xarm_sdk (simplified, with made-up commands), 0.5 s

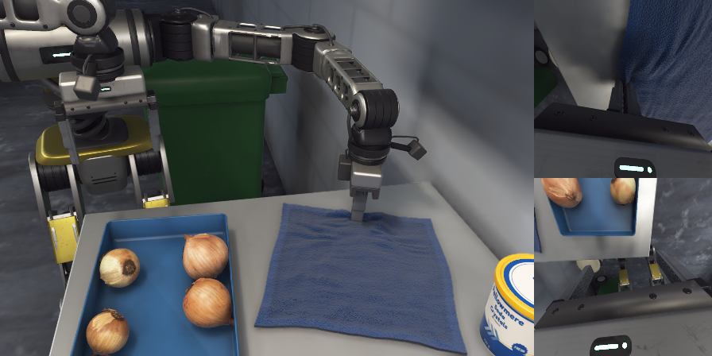R 401 44 1050, 0 0 -100, 0 -100 0, 110. L 502 439 896, 0 0 -100, 87 -50 0, 4. Camera 1035 47 1390, -78 31 -55, 36 93 2
right.set_servo_cartesian([401.0, 44.3, 1050.4, -180.0, 0.0, -0.1])
right.set_gripper_position(850)
left.set_servo_cartesian([502.3, 439.2, 895.8, 179.9, 0.1, 60.2])
left.set_gripper_position(31)

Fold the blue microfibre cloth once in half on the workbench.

right.set_servo_cartesian([401.1, 44.4, 1050.3, -180.0, 0.0, -0.1])
left.set_servo_cartesian([534.5, 421.0, 923.0, 180.0, 0.0, 60.3])
left.set_gripper_position(40)
